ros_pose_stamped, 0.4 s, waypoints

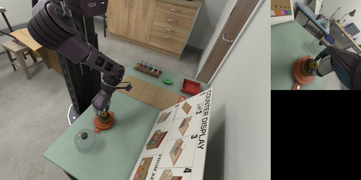R 408 -244 66, 0 0 -100, 13 -99 0, 13, tips 12 21 105, 13 57 106, 5 36 62, -8 34 55, -18 33 50. Base. Camera 712 -485 598, -39 60 -70, 78 62 10
pose: {position: {x: 0.4083, y: -0.2443, z: 0.0662}, orientation: {x: 0.998, y: 0.063, z: 0.001, w: 0.001}}
gripper: {position: 0.0127}
thumb: {thumb_x: 0.0120, thumb_y: 0.0212, thumb_z: 0.1051}
index: {index_x: 0.0128, index_y: 0.0565, index_z: 0.1059}
middle: {middle_x: 0.0055, middle_y: 0.0364, middle_z: 0.0621}
ring: {ring_x: -0.0084, ring_y: 0.0339, ring_z: 0.0555}
little: {little_x: -0.0180, little_y: 0.0331, little_z: 0.0501}
base: {forward: 0.0000, left: 0.0000, turn_left: 0.000}

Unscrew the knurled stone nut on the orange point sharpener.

pose: {position: {x: 0.4077, y: -0.2439, z: 0.0656}, orientation: {x: 0.902, y: 0.432, z: -0.001, w: 0.002}}
gripper: {position: 0.0000}
thumb: {thumb_x: 0.0142, thumb_y: 0.0387, thumb_z: 0.0996}
index: {index_x: 0.0147, index_y: 0.0410, index_z: 0.1004}
middle: {middle_x: 0.0056, middle_y: 0.0366, middle_z: 0.0571}
ring: {ring_x: -0.0084, ring_y: 0.0339, ring_z: 0.0523}
little: {little_x: -0.0170, little_y: 0.0332, little_z: 0.0473}
base: {forward: 0.0000, left: -0.0001, turn_left: 0.000}
